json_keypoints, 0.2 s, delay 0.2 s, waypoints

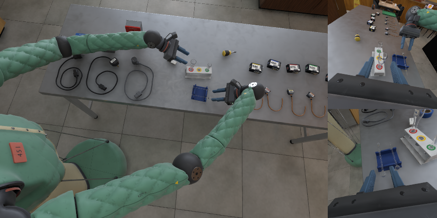R 940 -222 66, -49 57 -66, 76 65 0, 40. L 924 26 150, 56 -67 -48, -77 -64 0, 48. Camera 474 -334 995, 20 23 -95, 79 -61 2
{"right": {"points": [998.3, -290.8, 144.9, 917.0, -241.4, 65.8, 962.8, -202.6, 65.7]}, "left": {"points": [856.0, 106.1, 208.1, 897.7, 4.0, 149.8, 949.7, 47.8, 150.1]}}

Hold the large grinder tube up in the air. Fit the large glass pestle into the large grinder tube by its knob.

{"right": {"points": [993.7, -289.2, 114.2, 912.8, -238.3, 35.7, 959.0, -200.0, 35.8]}, "left": {"points": [873.4, 79.6, 177.9, 915.3, -22.6, 120.1, 967.2, 21.4, 119.9]}}
